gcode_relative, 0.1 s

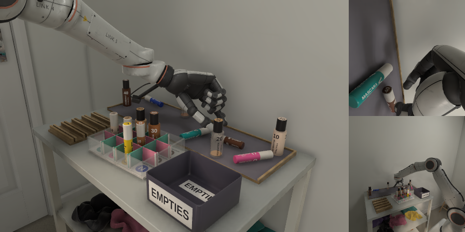R 780 -60 864, 4 -76 -64, 100 4 1, 17, tips 21 40 176, 22 95 178, 9 62 104, -14 57 93, -30 56 84. Base. Camera 115 -455 1200, 71 60 -38, 65 -76 1

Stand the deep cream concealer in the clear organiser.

G91 G1 X0.0 Y0.0 Z0.0 A0.0 B0.0 C0.0 S19.9
